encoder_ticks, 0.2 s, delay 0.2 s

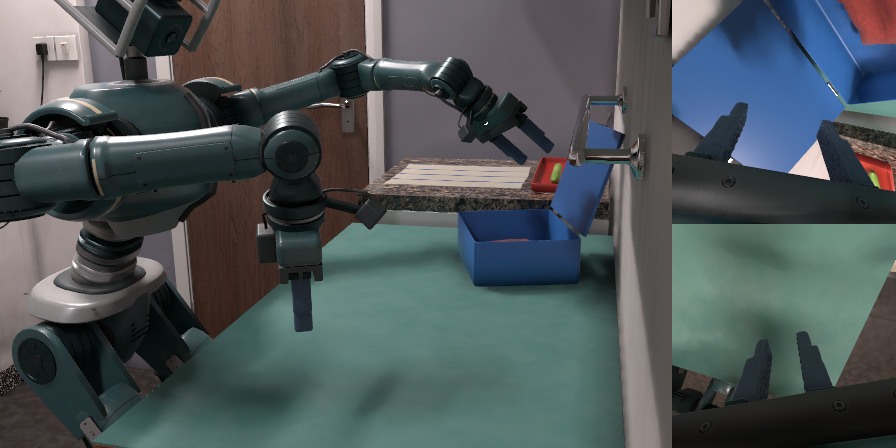R joints 105 64 -99 86 -72 94 -2, 471 -365 144, -7 19 -98, 41 -89 -21, 26. L joints 110 44 -106 84 -119 68 -78, 665 317 225, 69 27 -67, -65 64 -41, 70. Torso joints 311. Base. Camera 800 -1139 469, -33 91 -25, 94 33 -4
3238,2774,920,3026,1230,3116,2026,26,3299,2550,843,3006,694,2817,1163,70,311,0,0,2048

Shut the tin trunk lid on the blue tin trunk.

3238,2774,920,3025,1230,3116,2026,26,3320,2555,780,3030,421,2712,1075,70,311,0,0,2048
